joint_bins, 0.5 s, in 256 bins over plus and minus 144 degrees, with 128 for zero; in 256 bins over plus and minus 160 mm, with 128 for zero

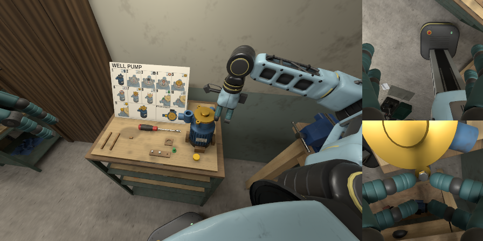R joints 102 82 -94 124 96 -96 88, 379 -326 1010, 0 0 -100, 68 -73 -1, 13, tips 19 -14 109, 19 15 109, -19 13 108, -19 -13 109. L joints 152 49 -116 110 -47 100 -35, 362 196 1205, 0 0 -100, 0 -100 0, 112, tips 19 66 131, 19 -66 131, -19 -66 131, -19 66 131. Torso joints 695. Base. Head -24 49. Camera 124 -33 1392, 60 -27 -75, -41 -91 0

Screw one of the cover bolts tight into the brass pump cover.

125 125 131 124 127 128 77 27 128 128 128 128 128 128 128 128 128 128 128 128 128 128 128 128 128 128 128 255 128 128 128 128 128 128 128 128 128 128 128 128 128 128 128 128 128 128
